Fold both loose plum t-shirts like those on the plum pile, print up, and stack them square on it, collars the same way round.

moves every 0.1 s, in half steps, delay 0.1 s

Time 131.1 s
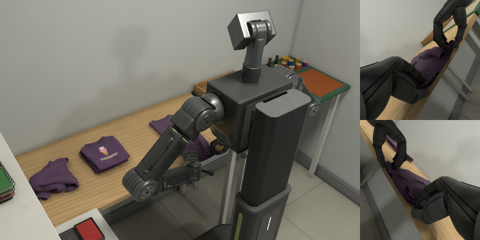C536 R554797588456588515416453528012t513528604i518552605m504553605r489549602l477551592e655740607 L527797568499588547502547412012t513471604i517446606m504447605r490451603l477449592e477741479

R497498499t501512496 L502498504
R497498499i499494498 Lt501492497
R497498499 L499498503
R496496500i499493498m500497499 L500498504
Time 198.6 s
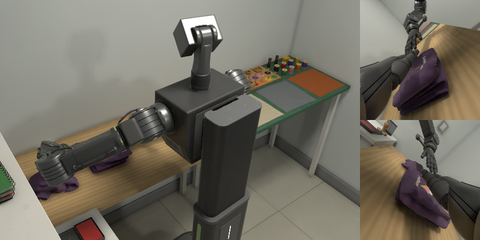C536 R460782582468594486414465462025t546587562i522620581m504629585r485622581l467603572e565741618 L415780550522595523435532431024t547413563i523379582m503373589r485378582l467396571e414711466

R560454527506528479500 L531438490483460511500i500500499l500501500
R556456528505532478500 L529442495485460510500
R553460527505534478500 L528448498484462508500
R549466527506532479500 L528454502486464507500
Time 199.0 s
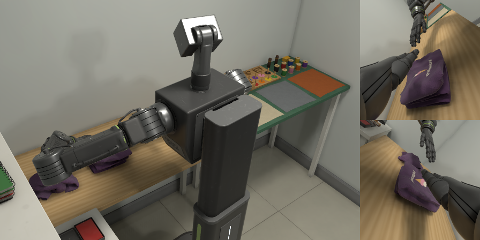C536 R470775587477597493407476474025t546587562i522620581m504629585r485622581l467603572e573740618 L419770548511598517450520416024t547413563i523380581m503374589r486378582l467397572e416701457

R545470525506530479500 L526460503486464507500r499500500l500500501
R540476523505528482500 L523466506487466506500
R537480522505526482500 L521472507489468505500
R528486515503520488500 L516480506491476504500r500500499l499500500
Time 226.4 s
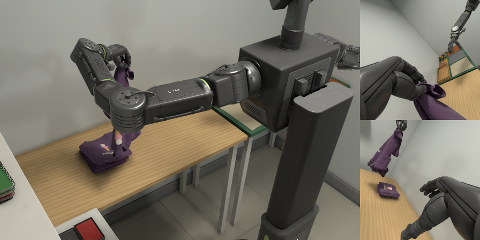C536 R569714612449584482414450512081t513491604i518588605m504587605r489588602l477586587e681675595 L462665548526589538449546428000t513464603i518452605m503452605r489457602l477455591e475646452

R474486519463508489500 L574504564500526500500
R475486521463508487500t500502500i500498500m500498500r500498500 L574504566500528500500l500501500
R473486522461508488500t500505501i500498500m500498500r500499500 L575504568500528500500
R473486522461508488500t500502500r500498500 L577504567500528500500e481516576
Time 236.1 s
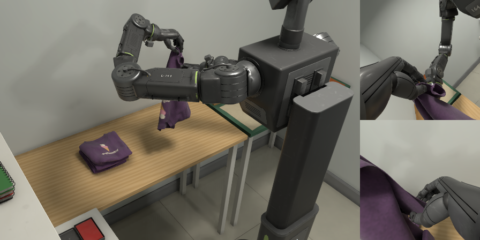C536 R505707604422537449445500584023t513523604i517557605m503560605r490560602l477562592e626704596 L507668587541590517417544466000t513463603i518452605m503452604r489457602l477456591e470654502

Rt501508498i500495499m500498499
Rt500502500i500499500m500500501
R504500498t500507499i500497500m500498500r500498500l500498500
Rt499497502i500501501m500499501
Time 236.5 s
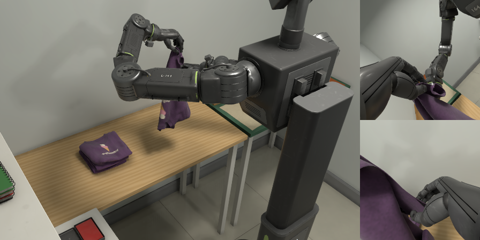C536 R505707604422537449445500584018t513526603i517555605m503558605r490557602l477559592e626704596 L507668587541590517417544466000t513463603i518452605m503452604r489457602l477456591e470654502

Rt500499500r500496500l500496500
R503498496t501507498i500495499m500497499r500495500l500495500
Rt502517494i500490497m500494498r500495500l500495500
Rt502519494i500489497m500494498
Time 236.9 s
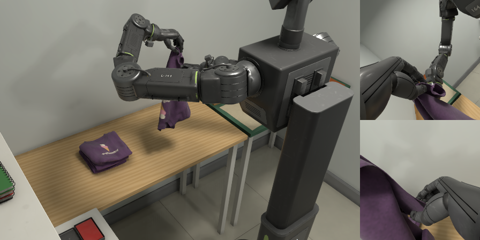C536 R505708604422537449445500584017t513526604i517555605m503557605r490554602l476555592e626704596 L507668587541590517417544466000t513463603i518452605m503452604r489457602l477456591e470654502

R504498498m500495499r500498500l501498500
Ri500494498m500497499r500498500l501498500
Rt501509497i499493498m500497500r500497500l500497500
R504500498t501509496i499492497m500497499
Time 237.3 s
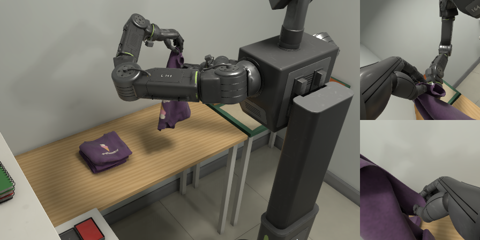C536 R505707604422537449445500584000t514537601i518549604m503551604r490550602l477551592e626704596 L507668587541590517417544466000t513463603i518452605m503452604r489457602l477456591e470654502

Rt501510496r500498500l500498500
R505500496i500490497m500496499r500498500l500498500
hold
hold
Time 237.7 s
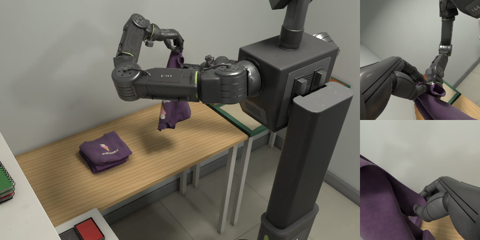C536 R506708604422537449445500584000t514537601i517550604m503550604r490547602l477549592e626704595 L507668587541590517417544466000t513463603i518452605m503452604r489457602l477456591e470654502

R504498498t501511495m501496499r500499500l500499500
Ri499490496r500499500
Rt501512495
Rr500499500l500499500
hold
Ri499489496m500496498
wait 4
R503498501
hold
hold
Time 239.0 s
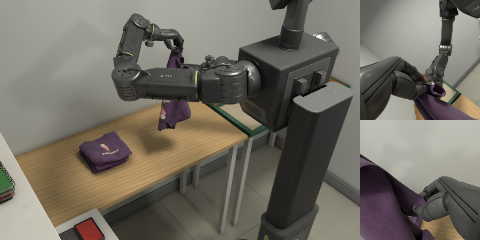C536 R506708604422537449445500584000t514537602i517550605m504549604r490545602l476546592e626704595 L507668587541590517417544466000t513463603i518452605m503452604r489457602l477456591e470654502

R504498498
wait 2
R512486510508500494500 L499500498
R521472521514500489500 L496502500
R531458532523498482500e515458548 L491504500501498502500
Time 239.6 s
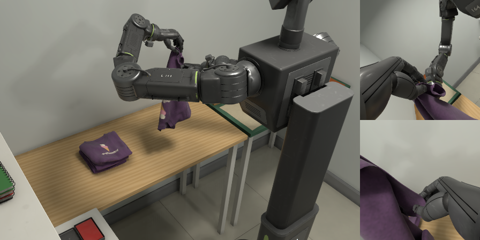C536 R506707604423538450445500584000t514537602i517550605m504549604r490545602l476546592e627704596 L507668587541590517417544466000t513463603i518452605m503452604r489457602l477456591e470654502

R535452536526498481500e517448554 L490506503501496502500
R539446539528496480500e516442557 L490508503
R539444539529496477500e515440553 L490510503500494500500
R538442537532496475500e512438552 L492512502
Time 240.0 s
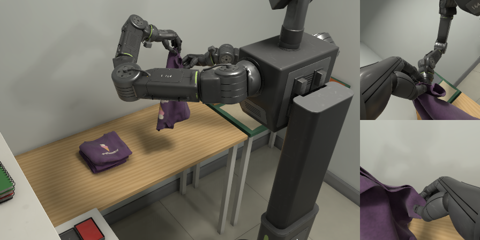C536 R512700611428554455444494583000t514537602i517550605m504549604r490545602l476546592e630697603 L505670588540590517417544465000t513463603i518452605m503452604r489457602l477456591e470655502

R539438534534496474500 L492512502500494500500
R538436533536496474500 L493514504
R537436531535498472500 L493516504501494502500
R536436527536496474500 L495518504501494502500
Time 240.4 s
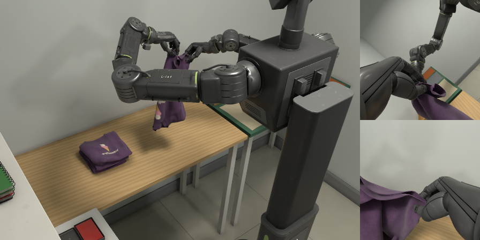C536 R517693616436568464442488580000t514537602i517550605m504549604r490545602l476546592e632688611 L503672589540590518418544462000t513463603i518452605m503452604r489457602l477456591e470656502

R534436524539496474500 L497518504500494500500
R533436517541496475500 L500520504500494500500
R532436516541496475500 L501520506500494500500
R530438512540496476500 L503522510500494500500
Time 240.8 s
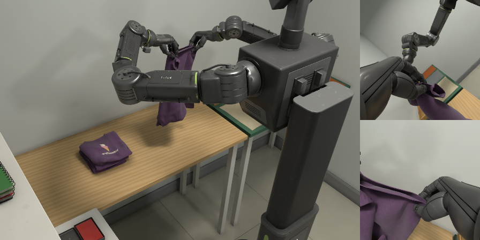C536 R523682621449584481438479575000t514537602i517550605m504549604r490545602l476546592e632678616 L502675590539590520420544460000t513463603i518452605m503452604r489457602l477456591e470657501

R529440510540496478500 L505524511500494500500
R530442507539496479500e495436522 L508526512500494500500
R527444505537496480500r500499500e501424524 L509526514501494502500
R525448501535496481500e502420521 L510524515501494502500
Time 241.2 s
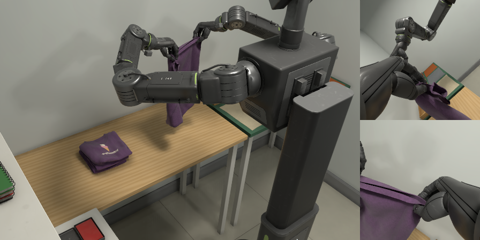C536 R528673624460592499433472569000t514537602i517550605m504549604r490545602l476546592e631670620 L502679592538590521421544457000t513463603i518452605m503452605r489457602l477456591e471659502

R524450499533496482500e500418518 L511524514501494502500
R521454498531498482500e498422514 L511524513500494500500
R518458496528498484500e499426512 L510522511
R513470496521498488500 L508516507500496500500
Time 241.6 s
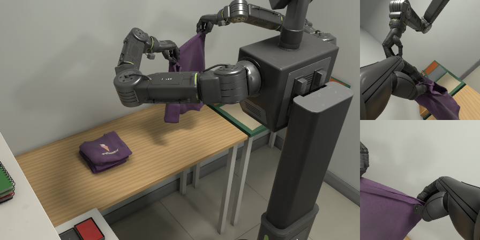C536 R532666624470594515429467562000t514537602i517550605m504549604r490544602l476546592e632657623 L504683595537590522422543455000t513463603i518452605m503452605r489456603l477456591e471660503

hold
hold
Rm500496499
hold
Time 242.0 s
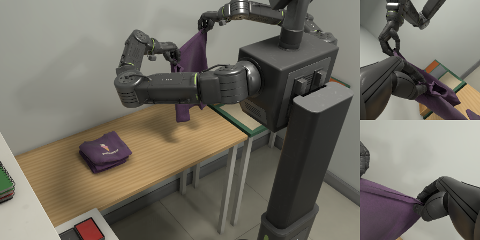C536 R533663624474594522427466559000t515537602i517550605m504549604r490544602l476546592e631651624 L505685595537590523423543454000t513463603i518452605m503452605r489455603l477455591e471661504

hold
Rt500513495i500488496l500499500
hold
Rt500513494
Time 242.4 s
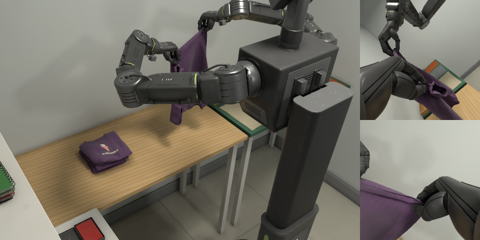C536 R533663624474594522427466559000t515537602i517550605m504548605r490544602l476546592e631651624 L505685596537590523423543454000t513463603i518452605m503452605r489455603l477455591e471662504

Ri499487495m500495498r500499500l501499500
Rt500514494
hold
hold
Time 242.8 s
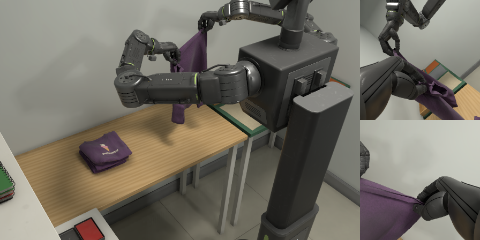C536 R533663624474594522427466559000t515538602i517550606m504548605r490543602l477545592e631651624 L505685595537590523423543454000t513463603i518452605m503452605r489455603l477455591e471662503

Ri500486495
Rl500499500
Rr500499500
Rm500494498
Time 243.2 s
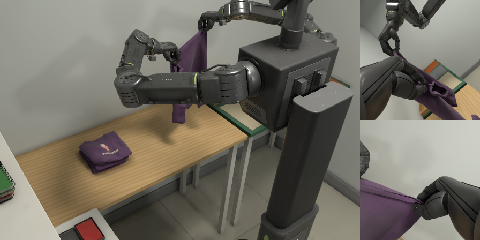C536 R533663624474594522427466559000t514538603i516550606m504548605r490543602l477544592e631651624 L505685595537590523423543454000t513463603i518452605m503452605r489455603l477455591e471662503

hold
Rt501514493
hold
Rt501515493i500485495
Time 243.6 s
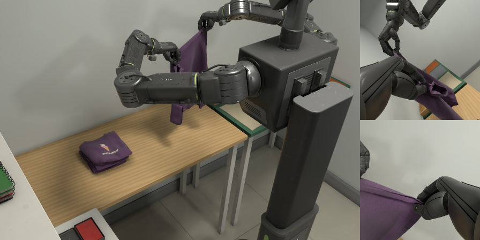C536 R533663624474594522427466559000t514537603i516550606m503548605r490542602l477544592e631651624 L505685595537590523423543454000t513463603i518452605m503452605r489455603l477455591e471662503

hold
hold
Rr500499500l500499500
Rm500494497
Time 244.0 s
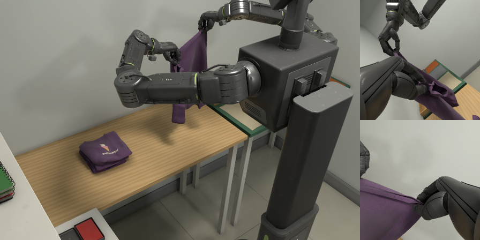C536 R533663624474594522427466559000t514537603i517549606m503548605r490542602l477544592e631651624 L505685595537590523423543454000t513463603i518452605m503452605r489455603l477455591e471662503

hold
hold
hold
hold
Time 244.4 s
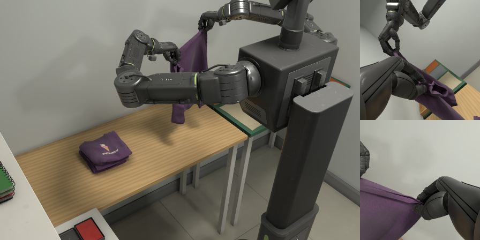C536 R533663624474594522427466559000t514537603i517549606m503547605r490541602l477543592e631651624 L505685595537590523423543454000t513463603i518452605m503452605r489455603l477455591e471662503

hold
hold
hold
hold
hold
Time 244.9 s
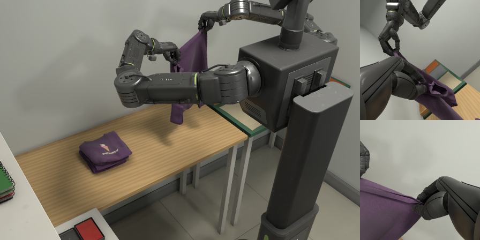C536 R533663624474594522427466559000t514537603i517549606m503547605r490541602l477543592e631651624 L505685595537590523423543454000t513463603i518452605m503452605r489455603l477455591e471662503

Lt502485493i499511496
L502498499499500503500t501493497i499507498m501502500r500500499l500497501
L504498498497500504500t500504500i499500499m500498500r500496499l499494501
L504498498496500506500t500508502i500498500m500498501r501495499l500494500
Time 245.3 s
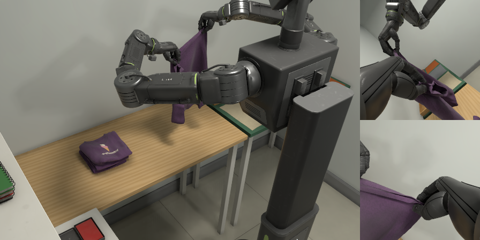C536 R533663624474594522427466559000t514537603i517549606m503547605r490541602l477543592e631651624 L505685596537590522422543454000t513463603i518452605m503452605r489454603l477454592e471661504

L504498498496500506500t500513501i500493500m500494500r501492499l500492500
L504498500496500506500t501510501i500496500m500497500r501496499l501496500
L504498500496500506500t500509500i500493500m500493500r500493500l500493500
Lt500502500i500499500m500498500r500499500l500497500
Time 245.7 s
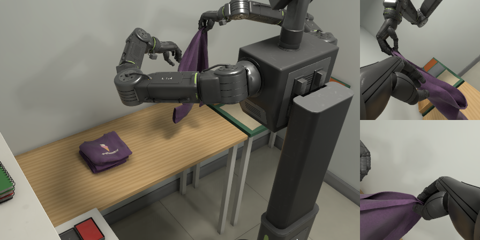C536 R533663624474594522427466559000t514537603i517549606m503547605r490541602l477543592e631651624 L505685596534592521421540453015t513475604i518447605m503447605r490447602l477446592e471660504

L504498500496500506500t500505500i500494500m500494500r500494500l500493500e500486509
Lt500502500i500498500m500498500r500498500l500497500
L504498498496500506500t500506500i500493500m500493500r500493500l500493500
L505500497t500502500i500498500m500498500r500498500l500498500
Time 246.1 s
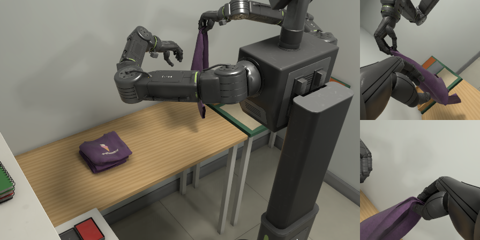C536 R533663624474594522427466559000t514537603i517549606m503547605r490541602l477543592e631651624 L505685596531593519420536452024t513479604i518443605m503442605r490442602l477440592e471659505

L504498498496498506500t500507500i500493500m500493500r500493500l500493500
L504498500t500502500i500498500m500498500r500498500l500498500
L504498500496500506500t500507500i500493500m500493500r500493500l500493500
hold
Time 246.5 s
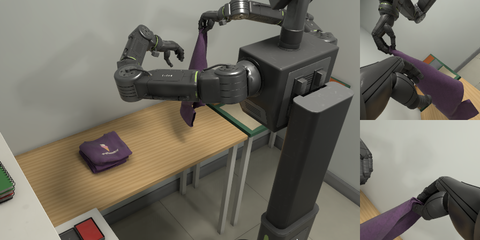C536 R533663624474594522427466559000t514537603i517549606m503547605r490541602l477543592e631651624 L505685596528594517419533451034t512484604i518437605m503437605r490436602l477435592e471657505

L504498498497500504500
hold
hold
hold
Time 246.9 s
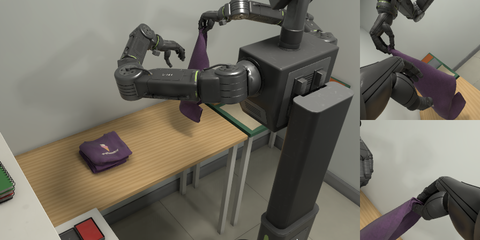C536 R533663624474594522427466559000t514537603i517549606m503547605r490541602l477543592e631651624 L505685596527595516419531451043t512488604i518433605m503432605r490432602l477430592e471657506

hold
hold
hold
hold
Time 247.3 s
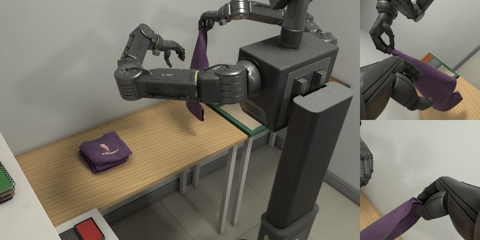C536 R533663624474594522427466559000t514537603i517549606m503547605r490541602l477543592e631651624 L505685596527595516419531451043t512488604i518433605m503432605r490432602l477430592e471657506

hold
hold
hold
L495490485499494503500t500501500
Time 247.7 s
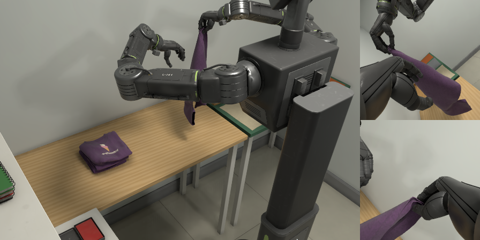C536 R533663624474594522427466559000t514537603i517549606m503547605r490541602l477543592e631651624 L505685596527595516419531451043t512488604i518433605m503432605r490432602l477430592e471657506

L486480471498486505500t500502500i500498500m500498500r500498500l500498500
L478474460496480506500t500505500i500495500m500496500r500496500l500496500
L475472454495478507500t500502500i500498500m500498500r500498500l500498500
L475478454495476507500t500505500i500496500m500496500r500496500l500497499
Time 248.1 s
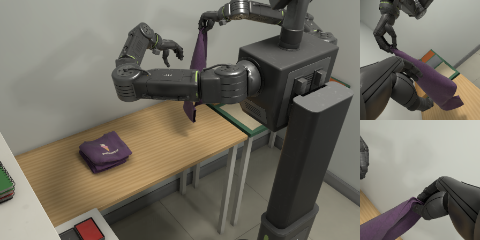C536 R533663624473594521427466559000t514537603i517549606m503547605r490541602l477543592e631651624 L503682592523596517422529445049t512491604i518430605m503430605r490429602l477427592e470655502

L474484457496472506500i500497500r500497500l500498499
L474494457501468502500
L472500456505464497500l500498500
L470508452509460496500
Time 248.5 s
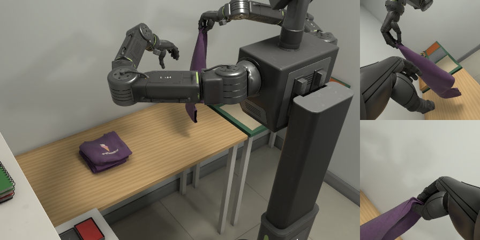C536 R533663624473594521427466559000t514537603i517549606m503547605r490541602l477543592e631651624 L498680586518597519431526433055t512495604i518427605m503427605r490426602l477425591e468652492

L467512451511458495500e504496411
L468520453510456493500e507494410
L467524456510456493500e511494417
L469528459510454493500e513496422
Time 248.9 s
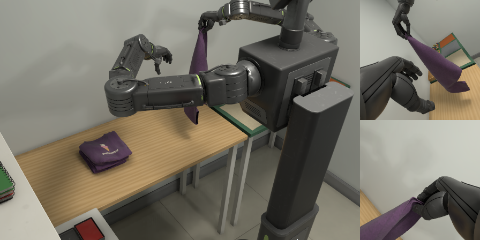C536 R533663624474594521427466559000t514537603i517549606m503547605r490541602l477543592e632651624 L493682579515595528449532420056t512495604i518426605m503427605r490426602l477424591e468651477

L473528462513454494500e516496428
L478530468513452494500e516496437
L481530476512454492500e514496451
L490530485510460484500
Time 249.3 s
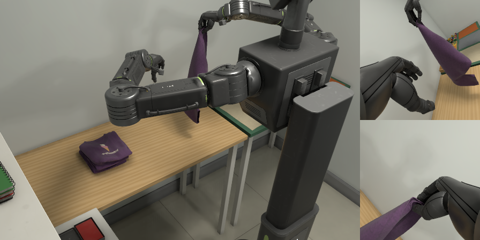C536 R533663624474594521427466559000t514537603i517549606m503547605r490541602l477543592e631651624 L488687574510592537472538412056t512495604i518426605m503427605r490426602l477424591e470651465

L494528492508466476500
L496530497507474468500
L496530500506478462500
L494532501506482457500
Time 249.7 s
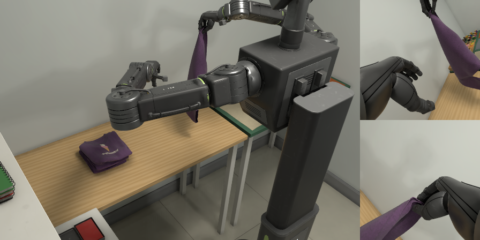C536 R533663624474594522427466559000t514537603i517549606m503547605r490541602l477543592e631651624 L486692573515589543493544411056t512495604i518426605m503427605r490426602l477424591e472651460

L494532501505482455500
L494532501505484455500
L496534502506484457500
L496534502506484457500
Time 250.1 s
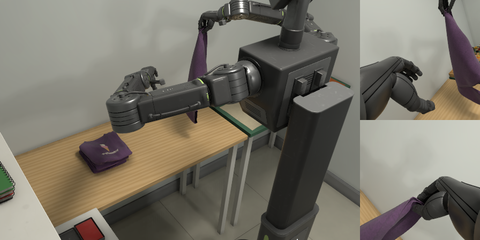C536 R533663624474594522427466559000t514537603i517549606m503547605r490541602l477543592e631651624 L486696573530583547510546412056t512495604i518426605m503427605r490426602l477424591e472653460

L496534502505484460500
L496534500505484460500
L497534499504486462500
L497532499505486464500
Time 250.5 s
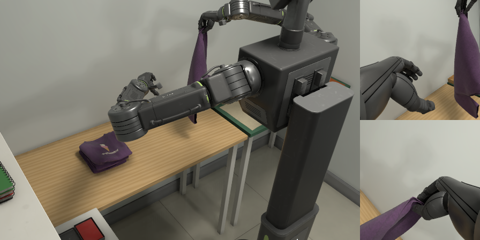C536 R533663624474594522427466559000t514537603i517549606m503547605r490541602l477543592e631651624 L485702574545572552530543415056t512495604i518426605m503427605r490426602l477424591e473660460

L498532501505486464500
L498530501504486467500
L500528500503488470500e523558498
L500520500503492479500
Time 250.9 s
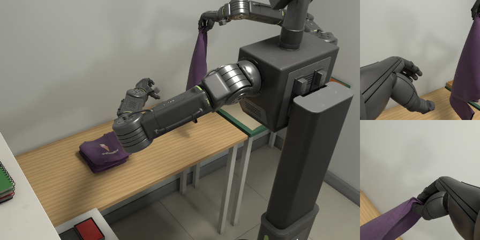C536 R533663624474594522427466559000t514537603i517549606m503547605r490541602l477543592e631651624 L485707574554562557543538418056t512495604i518426605m503427605r490426602l477424591e476669459

hold
hold
hold
L504500498
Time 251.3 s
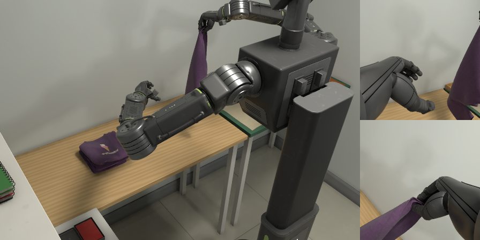C536 R533663624474594522427466559000t514537603i517549606m503547605r490541602l477543592e631651624 L484709575557557559548535420056t512495604i518426605m503427605r490426602l477424591e479675458

hold
hold
hold
hold
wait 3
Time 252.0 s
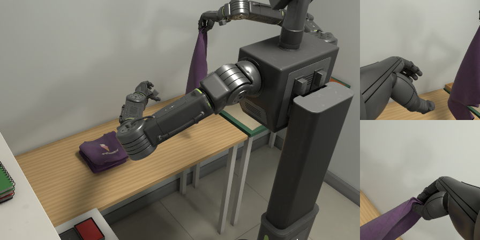C536 R533663624474594522427466559000t514537603i517549606m503547605r490541602l477543592e631651624 L485709575557557559548535420056t512495604i518426605m503427605r490426602l477424591e479675458

hold
hold
hold
hold
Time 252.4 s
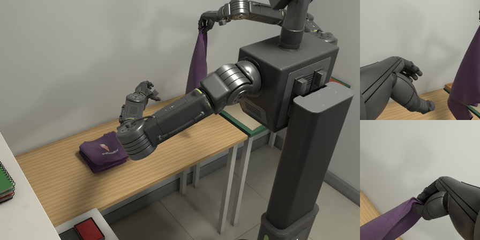C536 R533663624474594522427466559000t514537603i517549606m503547605r490541602l477543592e631651624 L485709575557557559548535420056t512495604i518426605m503427605r490426602l477424591e479675458

hold
hold
R496498497507498496500e489486501
R490498498516496492500e480470501
R485498496525494488500e477454502
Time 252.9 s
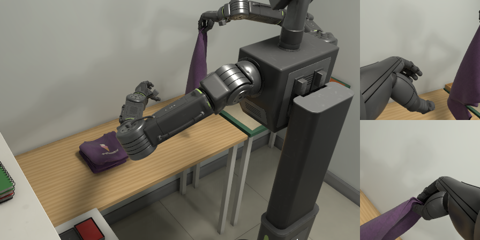C536 R532663624474594523426466558000t514537603i517549606m503547605r490541602l477543592e631650624 L485709575557557559548535420056t512495604i518426605m503427605r490426602l477424591e479675458

R480500496529494486500e471452501
R479500494532494484500e469450500
R478500495534492483500e462446496
R477500494536492482500e462442494
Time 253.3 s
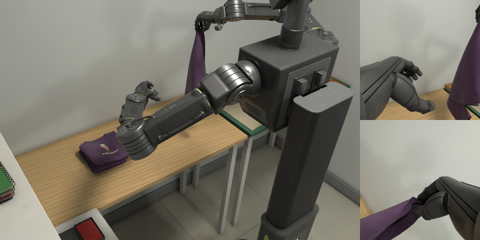C536 R529663624481591537422463550000t514537603i517549606m503547605r490541602l477543592e627643624 L484709575557557559548535420056t512495604i518426605m503427605r490426602l477424591e479675458

R477500494538492482500e458442492
R475500494538492482500e454440487
R475500494540492481500e453442485
R473500495541490480500e451442482
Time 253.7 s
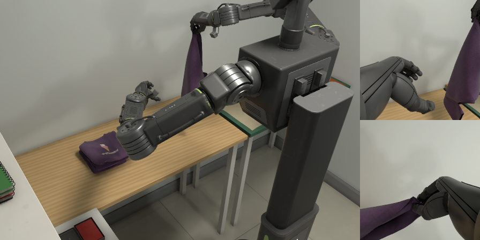C536 R525663624488584554416463539000t514537603i516549606m503547605r490541602l477543592e621634623 L484709575557557559548535420056t512495604i518426605m503427605r490426602l477424591e479675458

R475500494541490480500e449444478
R473502495543490479500e447440473
R473502495542492477500e442442468
R474502497542492477500e440444465
